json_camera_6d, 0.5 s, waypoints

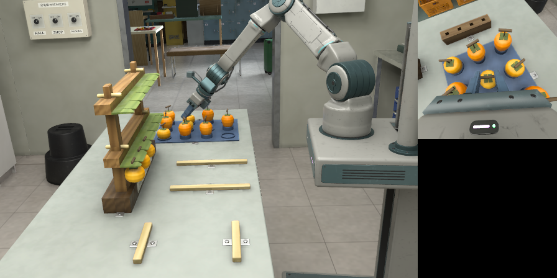R -92 -101 1689, -56 66 50, 36 -35 86, 31. Base. Camera 581, -5 -93 -36
{"arm": {"position": [-0.092, -0.101, 1.689], "rotation": [-0.743, -0.668, 0.043, 0.364, -0.349, 0.863], "gripper": 0.031}, "base": [0.000, 0.000, 0.000]}

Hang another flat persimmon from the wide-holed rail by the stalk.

{"arm": {"position": [-0.084, -0.121, 1.670], "rotation": [-0.734, -0.677, 0.049, 0.373, -0.343, 0.862], "gripper": 0.030}, "base": [0.000, 0.000, -0.001]}
